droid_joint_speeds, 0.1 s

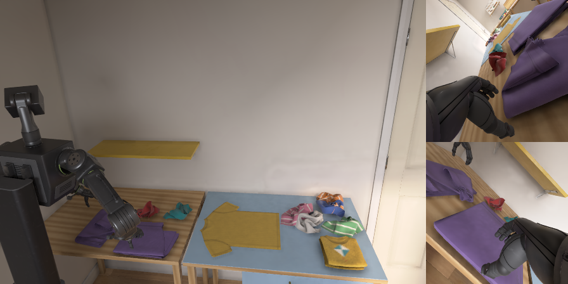R joints -44 55 -24 116 -49 -26 89, 242 -268 891, 17 4 -98, 96 21 17, 57, tips 13 4 104, 18 74 106, 4 74 105, -11 75 102, -23 76 91. L joints 10 17 -10 75 61 -57 -78, 498 177 885, 18 -8 -98, -42 90 -15, 66, tips 13 0 105, 18 -78 105, 3 -78 106, -11 -79 102, -23 -80 90. Torso joints 939. Base. Camera -832 -1096 1906, 88 31 -36, 31 -95 -5

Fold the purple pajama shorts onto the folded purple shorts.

[0.00, 0.00, -0.01, 0.02, 0.01, -0.02, -0.02, 0.29, 0.000, 0.000, 0.000, 0.000, 0.000, 0.000, 0.000, 0.000, 0.000, 0.000, 0.000, 0.000, 0.000, 0.000, 0.000, -0.01, 0.01, 0.01, 0.00, 0.02, 0.00, -0.02, 0.18, 0.000, 0.000, 0.000, 0.000, 0.000, 0.000, 0.000, 0.000, 0.000, 0.000, 0.000, 0.000, 0.000, 0.000, 0.000, 0.000, 0.007, 0.006, -0.04]
